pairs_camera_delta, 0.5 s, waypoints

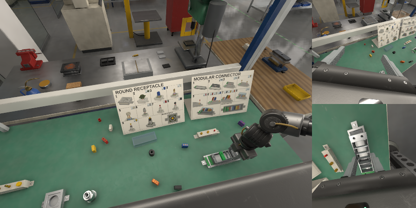R 398 251 706, 0 62 79, 19 77 -61, 40. L -548 157 328, 26 -35 90, 92 36 -12, 110. Base. Head -11 52. Camera 829, 0 -62 -79

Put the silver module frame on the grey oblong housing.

R: position x=+1 y=+0 z=+0 rotation rx=+0.0 ry=+0.0 rz=+0.0 grip=-40 | L: position x=+1 y=-2 z=+2 | base forward=+0 left=+0 turn_left=+2.2
